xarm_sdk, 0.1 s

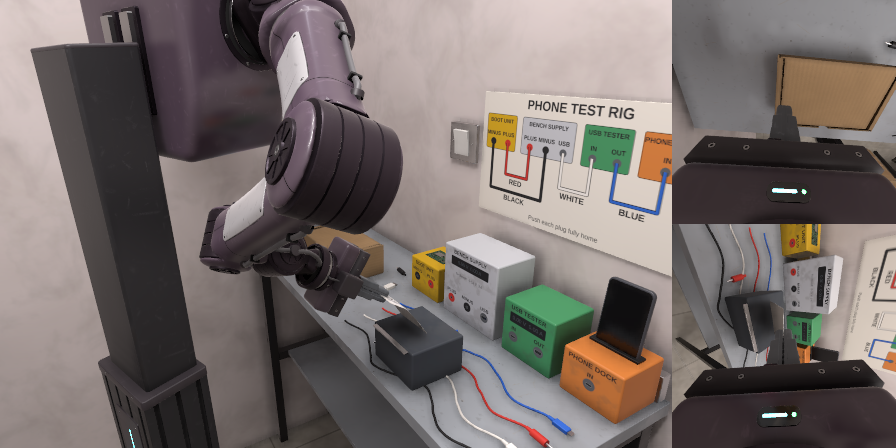R 177 -263 162, 77 -27 -57, 54 -19 82, 0. L 505 184 148, 0 0 -100, -35 -94 0, 0. Base. Camera -369 -681 546, 69 64 -35, 67 -74 -5
right.set_servo_cartesian([176.6, -262.5, 162.2, 124.9, -0.3, 70.6])
right.set_gripper_position(1)
left.set_servo_cartesian([504.6, 184.0, 148.3, 179.8, -0.1, -20.5])
left.set_gripper_position(0)
base.move(0.0, 0.0, 0.0)

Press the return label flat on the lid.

right.set_servo_cartesian([202.8, -233.3, 176.1, 125.0, -0.3, 78.2])
right.set_gripper_position(0)
left.set_servo_cartesian([505.1, 184.3, 148.1, 179.9, -0.1, -20.4])
base.move(-0.1, 0.1, 0.0)
